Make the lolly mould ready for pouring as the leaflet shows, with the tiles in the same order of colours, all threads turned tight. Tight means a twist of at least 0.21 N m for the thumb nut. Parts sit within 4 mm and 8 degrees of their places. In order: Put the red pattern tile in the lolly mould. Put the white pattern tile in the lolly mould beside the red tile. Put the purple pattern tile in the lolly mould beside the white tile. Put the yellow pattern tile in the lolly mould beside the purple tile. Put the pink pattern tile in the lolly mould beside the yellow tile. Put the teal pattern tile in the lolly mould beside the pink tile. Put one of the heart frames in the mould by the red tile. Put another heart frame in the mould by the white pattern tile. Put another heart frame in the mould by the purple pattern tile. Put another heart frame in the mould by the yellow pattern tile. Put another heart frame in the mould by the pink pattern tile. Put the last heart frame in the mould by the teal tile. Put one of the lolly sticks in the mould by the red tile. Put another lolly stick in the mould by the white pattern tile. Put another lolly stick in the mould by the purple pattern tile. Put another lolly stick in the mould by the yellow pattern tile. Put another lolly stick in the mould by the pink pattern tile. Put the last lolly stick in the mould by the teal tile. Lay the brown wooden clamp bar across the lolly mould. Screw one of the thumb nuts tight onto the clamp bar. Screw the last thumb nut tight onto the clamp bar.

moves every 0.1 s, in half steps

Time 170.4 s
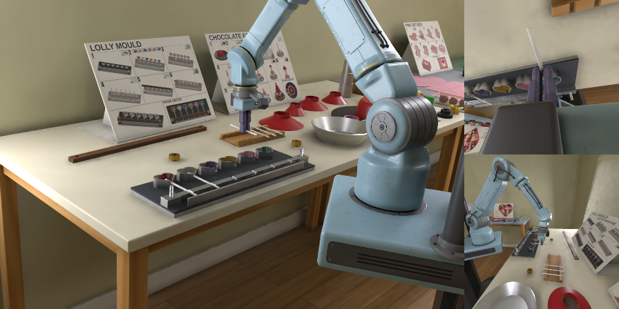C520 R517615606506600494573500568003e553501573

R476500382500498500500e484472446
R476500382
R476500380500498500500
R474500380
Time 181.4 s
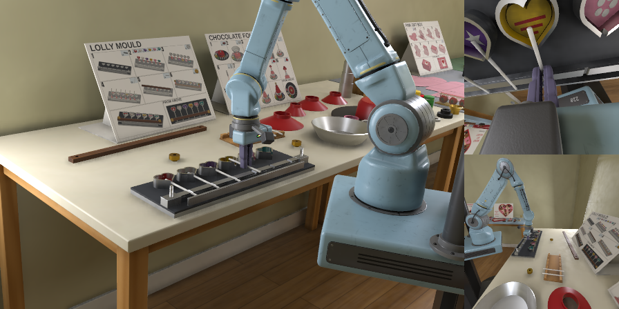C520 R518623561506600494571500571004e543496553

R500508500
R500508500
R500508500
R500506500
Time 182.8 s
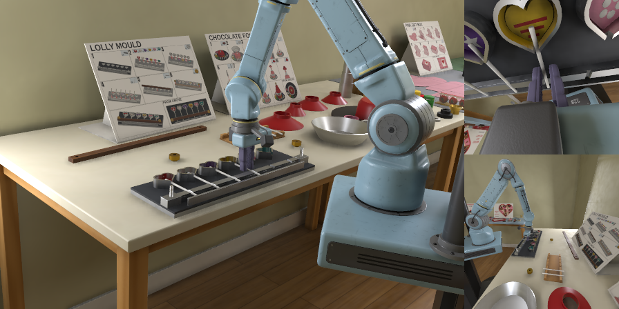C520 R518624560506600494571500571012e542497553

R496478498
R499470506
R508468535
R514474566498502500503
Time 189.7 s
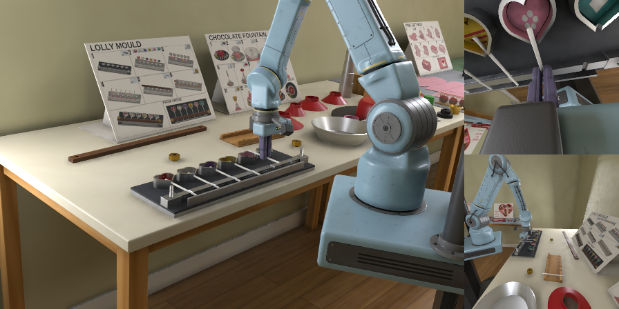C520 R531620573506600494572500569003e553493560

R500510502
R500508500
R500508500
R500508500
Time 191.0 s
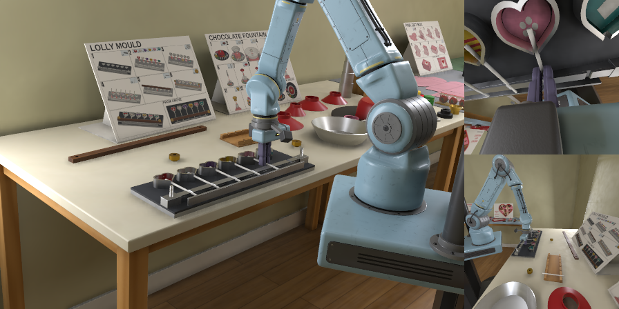C520 R531625573506600493572500570004e550496562

hold
hold
hold
hold
R498496498
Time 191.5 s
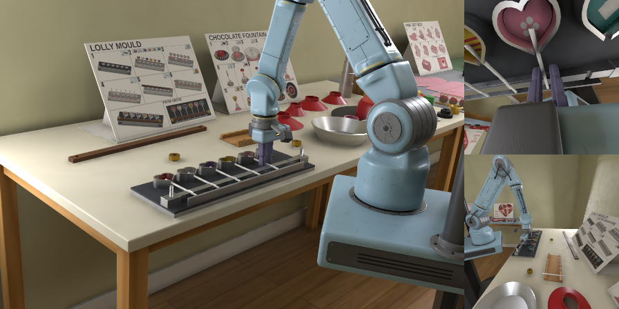C520 R531625573506600494572500570012e550496562

R496490498
R498478498
R500470504
R506468537
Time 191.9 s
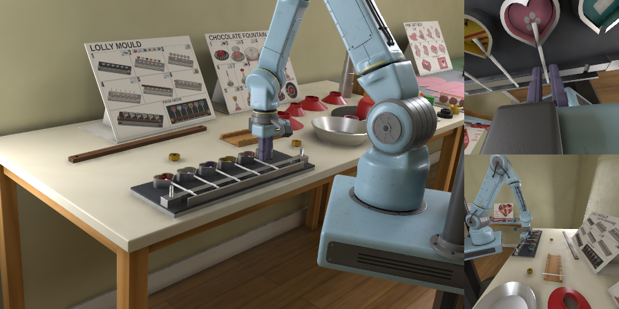C520 R530621573506600494572500570012e553493560

R509474574500502500503
R514482602
R515492613
R516498621
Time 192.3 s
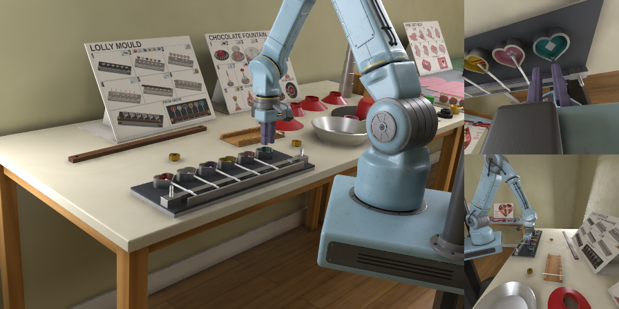C520 R533616593506600494572500569015e559494568

R516500619500502500500e525532559
R517500617e525536559
R516500619500502500500
R515500616502502500500
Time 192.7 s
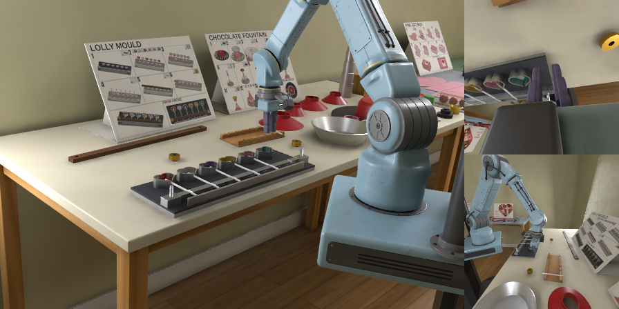C520 R536616620506600493573500568015e564502581

R516502619502502500500
R516504621
R515508615500502500500
R514514600
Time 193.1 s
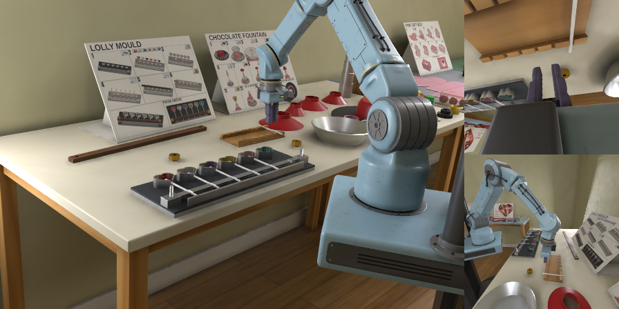C520 R539616643506600493574500567015e566514593

R511520580
R508522549
R503520525
R499512508
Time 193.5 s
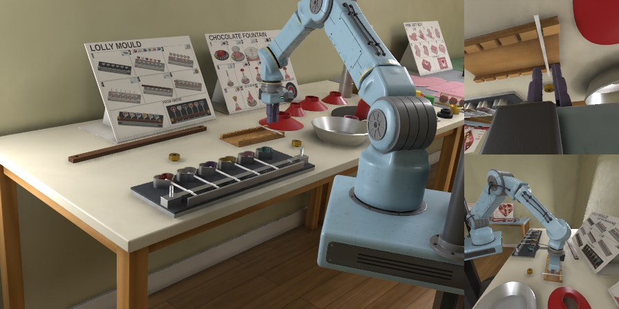C520 R541621658506600493574500567015e567524600

hold
hold
hold
hold
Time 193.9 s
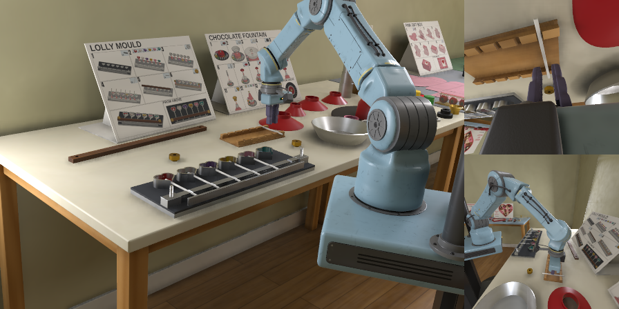C520 R541622658506600493574500567015e566524601

R500514500
R502530500500502500500
R502532500
R502522500
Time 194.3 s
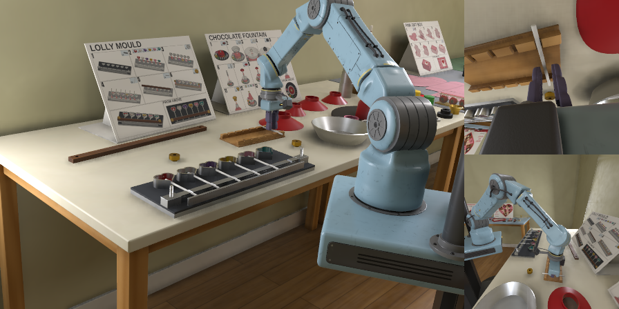C520 R541627658506600493575500566015e566527602

R504510502
R504504504
hold
hold
R500500500500500500491
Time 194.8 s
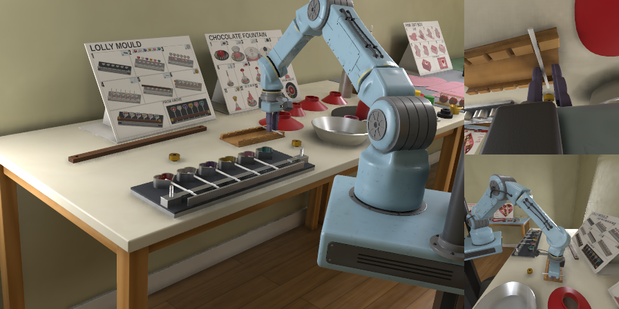C520 R541628659506600493575500566015e566528603

hold
hold
hold
R500500500500500500497
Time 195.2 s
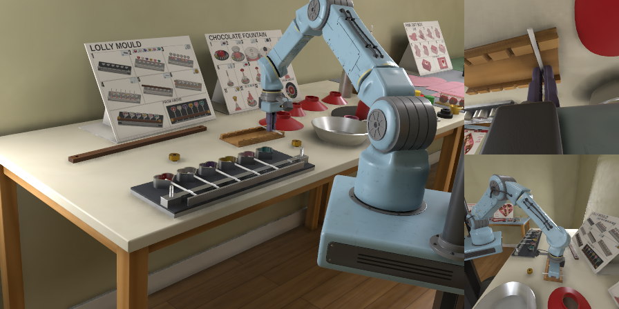C520 R541628659506600493575500566004e566528603

hold
hold
hold
R500482500
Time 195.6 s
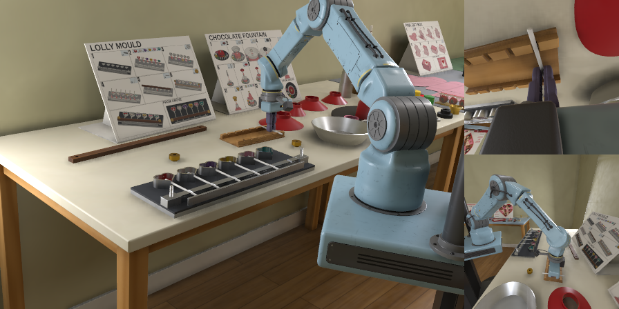C520 R542628659506600493575500566004e566528603

R501464494
R502448470
R501444442
R499456409500498500500
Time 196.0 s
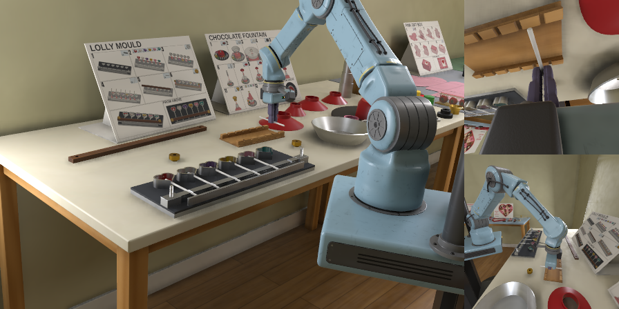C520 R542618652506600494575500566004e567518596

R499476385e509424441
R501490375500498500500
R503496375500498500500
R501500373500498500500
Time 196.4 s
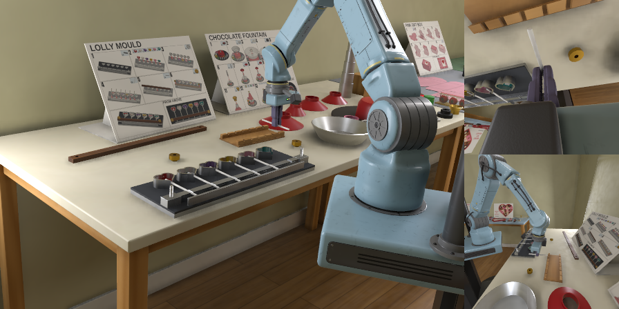C520 R542615626506600494574500568004e568502583

R501500373500496500500
R500502377
R500506379
R502512398
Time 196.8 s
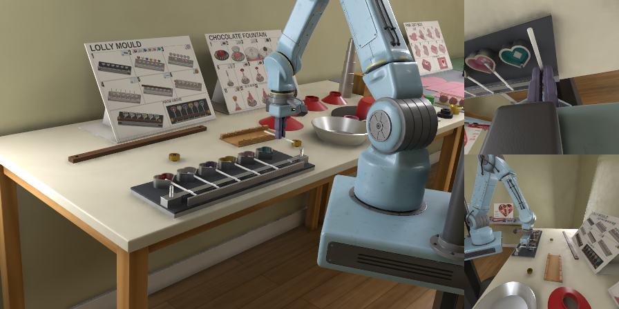C520 R543615601506600495572500569004e566493570

R502518418498498500500
R500522446
R499522472
hold
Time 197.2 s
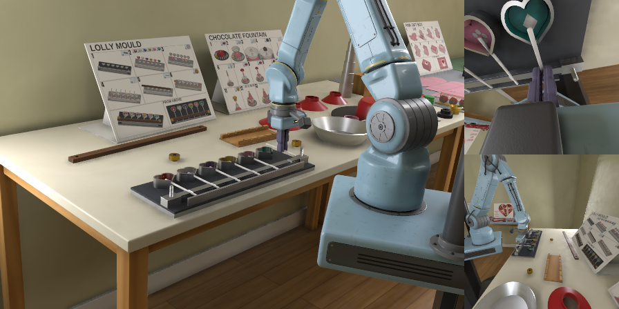C520 R543619585506600494572500569004e562493567

R500504498
hold
hold
hold
R500502500
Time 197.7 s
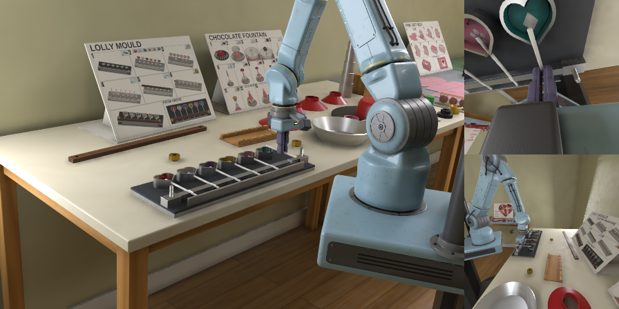C520 R543620585506600494572500569004e562493567

R500506500
R498510498500498498500
R498510500
R500508500500500500500
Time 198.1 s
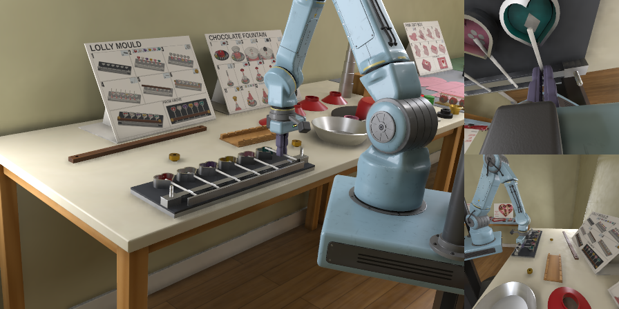C520 R543622585507600494571499570003e560494568

R502508500
R500508500
R500508500
R500508500
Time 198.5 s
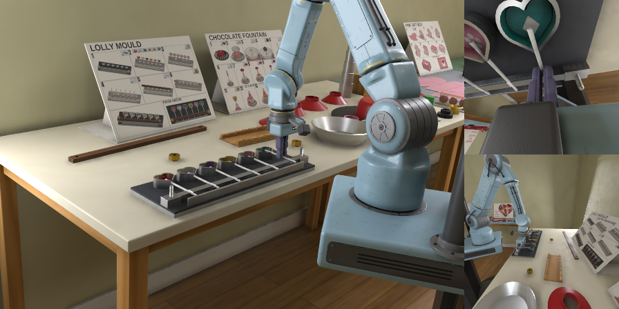C520 R543623585506600494571500570004e559495569

R500508500
R500506500
hold
R500502500
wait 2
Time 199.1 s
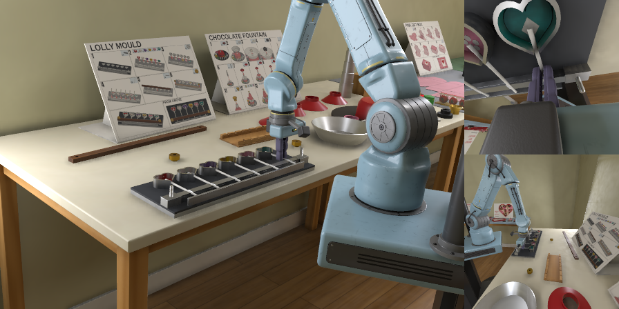C520 R543625585506600494571500570003e558496570

R500502500500500500506
hold
hold
hold
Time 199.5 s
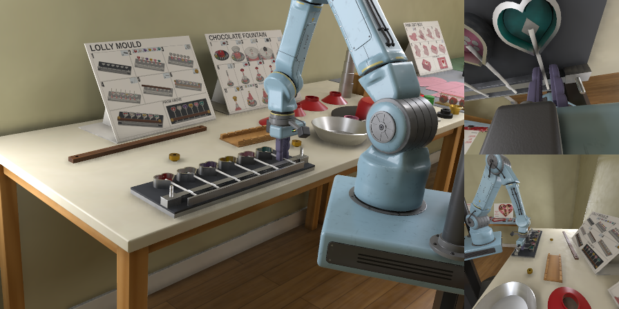C520 R543625585506600494571500570012e558496570

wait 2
R498496498
R496488498
R496478498
R494470501500498500500
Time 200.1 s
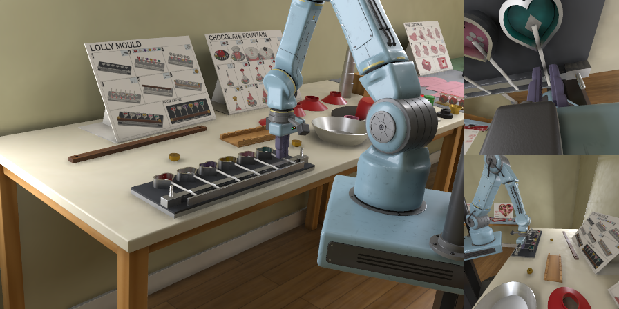C520 R542623585506600494571500570012e560494568

R464470512498486500500
R429476524498472500523
R404486531498458498500
R391492534498448498500
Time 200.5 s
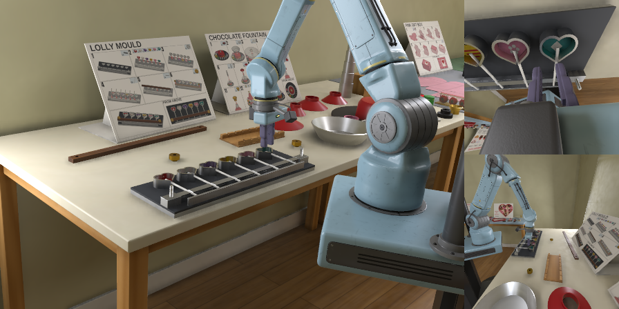C520 R529617589508599494556500583027e557495567

R391498538498444498500
R391500538500440498500e454546529
R389502537500436496500
R393502536500434496500
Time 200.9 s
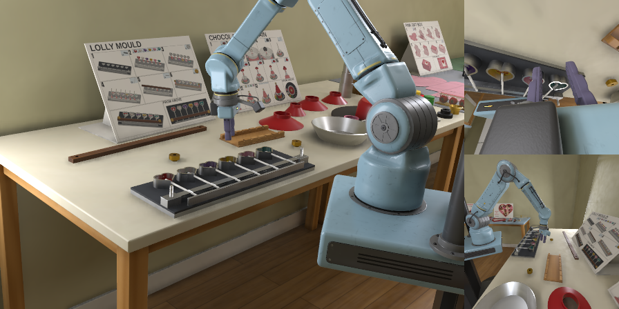C520 R507616596512599498520500598035e546505572

R393500536500434498500
R391500538500434498500
R389502539500436498500
R389502537502438498500
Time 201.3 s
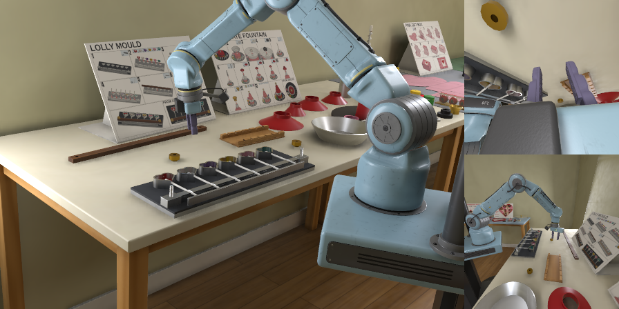C520 R480616604514599505464500593035e534518575

R395504534502444498500
R400508533502452498500
R410516532502460500500
R420524529502468500500
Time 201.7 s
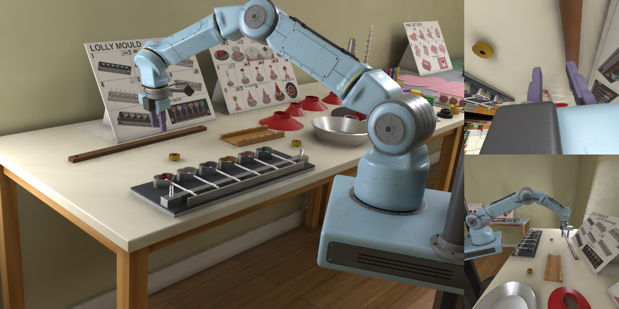C520 R458618611513599511432500574035e521537575

R445528520502480500500
R473526509
R491516505
hold
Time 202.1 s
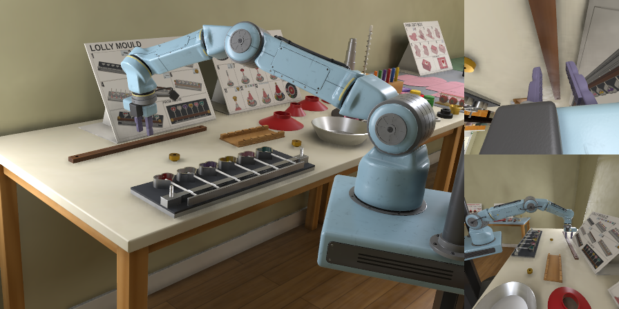C520 R450623614512598513426500567035e515549574

hold
hold
hold
R498514500
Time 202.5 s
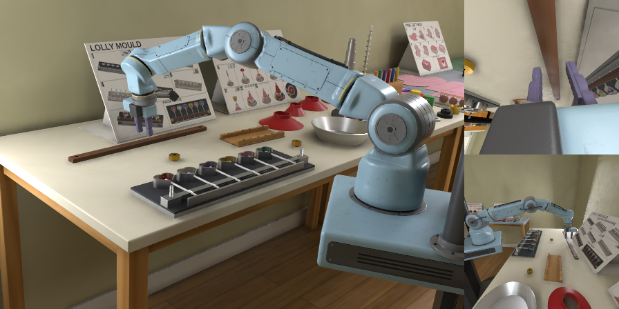C520 R450623614512598513426500568035e515549574

R498528500
R498530500
R498522502
R498514504
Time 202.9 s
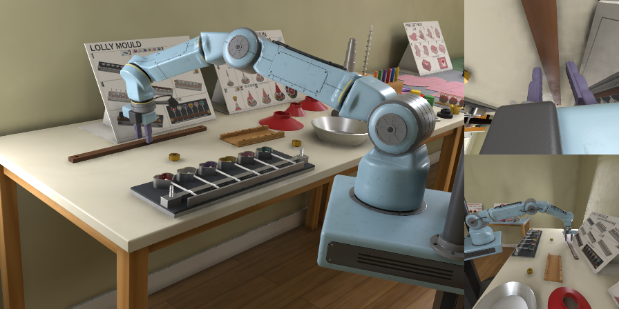C520 R450629614512598513426500568035e514553574

R498508504
R498502502
hold
hold
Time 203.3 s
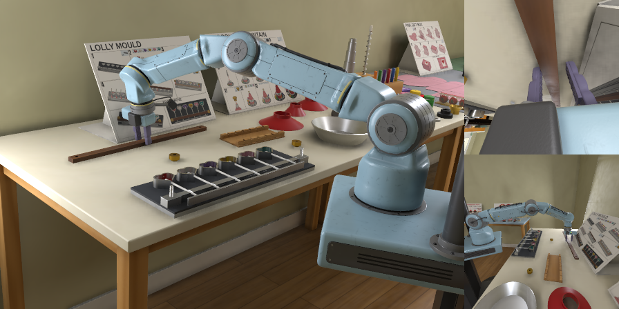C520 R449630614512598513426499568035e514554574

R500500500498500500465
hold
R500500500500500500500
R500500500
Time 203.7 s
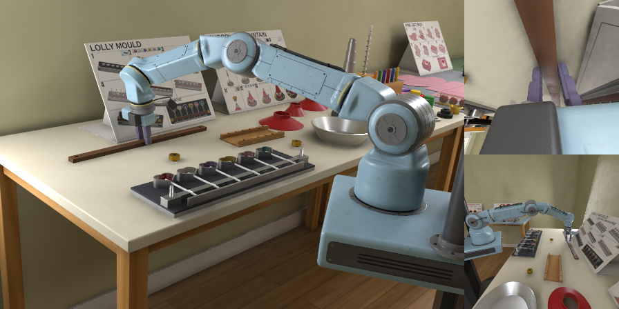C520 R449630614512599513426500568024e514555574

hold
hold
hold
hold
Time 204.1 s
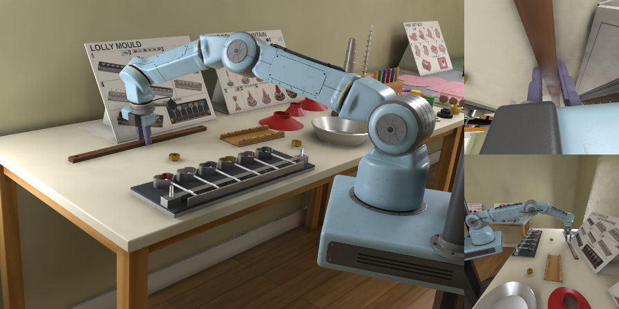C520 R449630614512599513426500567023e514555574

R500476500
R502448498
R511424491
R522420480
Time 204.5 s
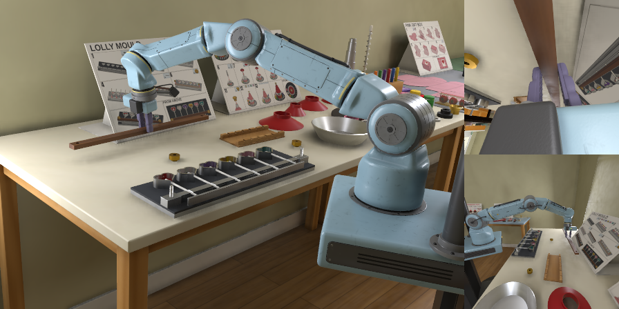C520 R450620614512598513426500567023e515547573

R536432464
R548450451500502500500e547402493
R557464444
R566476437
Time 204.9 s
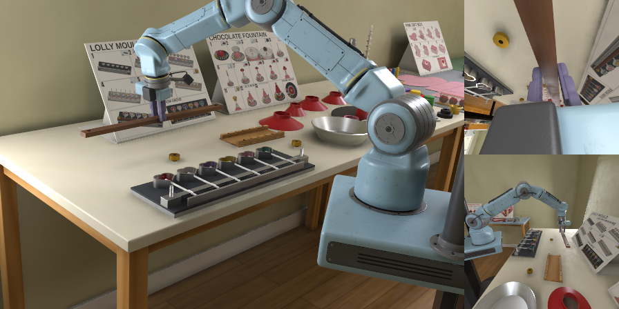C520 R462608602511599513427499568023e525525571

R573486430
R580494423500502498500
R587496414500504498500
R589498412
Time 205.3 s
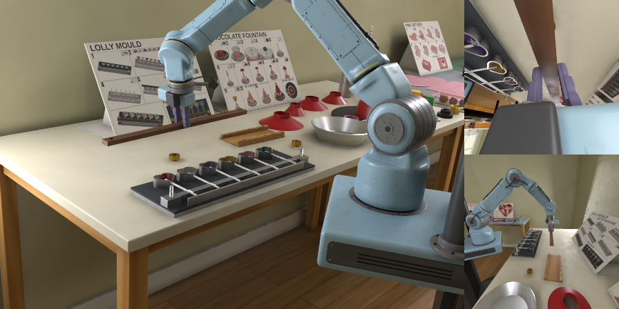C520 R480606585512598513428499569023e536508565

R591500412498502500500
R591500412498502500500
R591500412
R589502412500502500500e539456456
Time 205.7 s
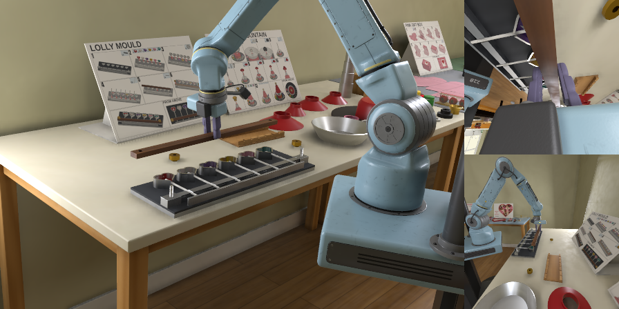C520 R501607566512599513429500570023e546495555

R587506414
R580510423500502498500
R566516435
R543520457
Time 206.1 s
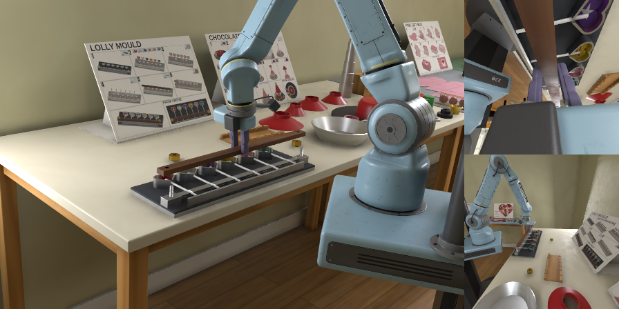C520 R516609552512598513429500571023e551488546

R523520477
R507516491
hold
R500500500
R500498500
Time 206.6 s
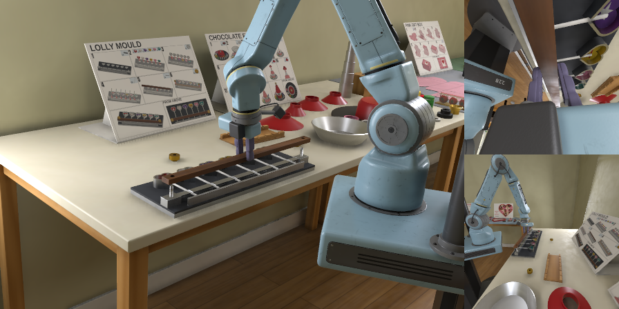C520 R519612549513598512429500571023e549489545

hold
hold
R500500500
R500506500498500502500
R500510500498500504500
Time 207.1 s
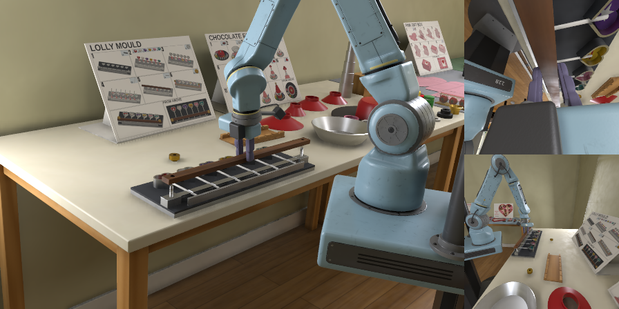C520 R519613549512599511429500571023e549489545

R500510500
R500510500
R502510500
R502510500
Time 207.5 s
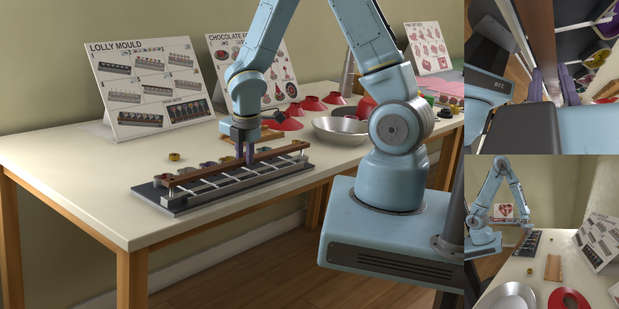C520 R519615549511599511429500571023e547490546

R500510500
R500512500
R500510500
R500510500
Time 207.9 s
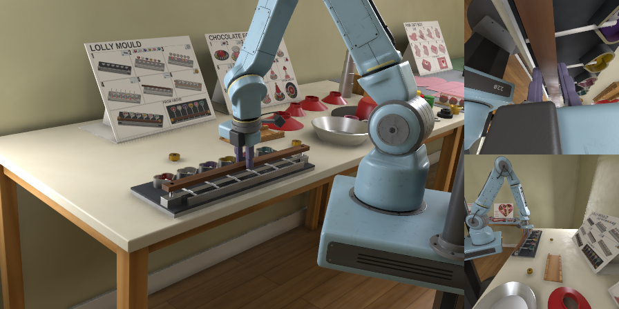C520 R519618548511599511429500571023e545492546

R500510500
R500510500
R500510500
R500510500
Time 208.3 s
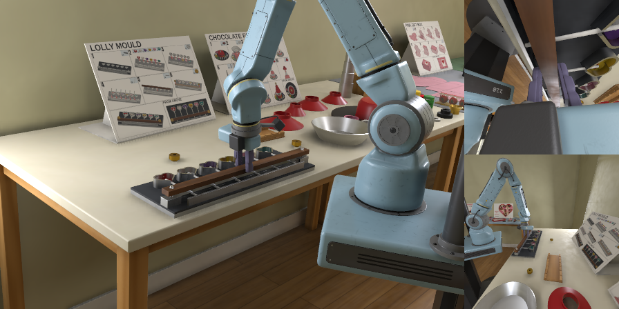C520 R519620548511599511429500571023e543493546

R500508500
R500508500
R500508500
hold
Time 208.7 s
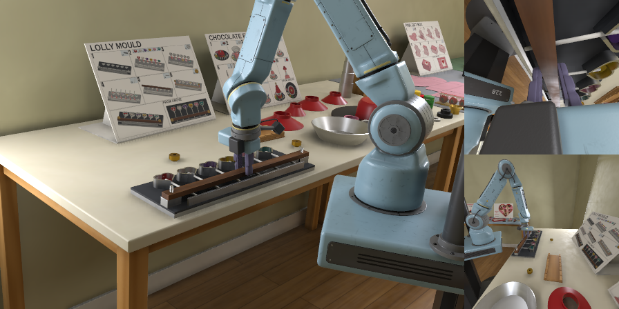C520 R519622548511599511429500571023e541494546

hold
hold
R500500500500500502510
R500500500500500502507
hold
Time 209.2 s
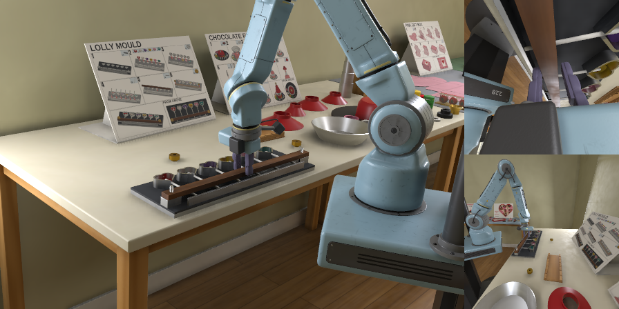C520 R519622548510599512429499571028e541494545

hold
hold
hold
R502496498
R504490496
